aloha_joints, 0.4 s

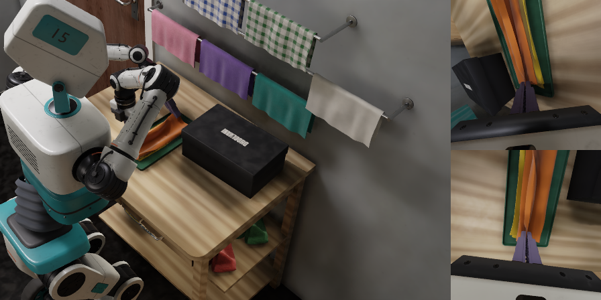R joints 124 -14 -119 95 125 -65 82, 335 59 47, 2 -17 -99, 12 -98 17, 3. L joints 73 46 -76 91 101 -58 -138, 548 94 49, 18 -62 -76, 0 77 -63, 3. Torso joints 279. Base. Camera -470 -1209 1480, 50 51 -70, 75 -65 7
[1.273, 0.797, -1.325, 1.595, 1.757, -1.005, -2.413, 0.02, 2.163, -0.239, -2.084, 1.652, 2.188, -1.139, 1.423, 0.02, 0.279, 0.000, 0.000, 0.000]

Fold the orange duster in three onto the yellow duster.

[1.274, 0.801, -1.324, 1.594, 1.760, -1.008, -2.417, 0.11, 2.140, -0.227, -2.062, 1.649, 2.158, -1.164, 1.439, 0.11, 0.279, 0.000, 0.000, 0.000]
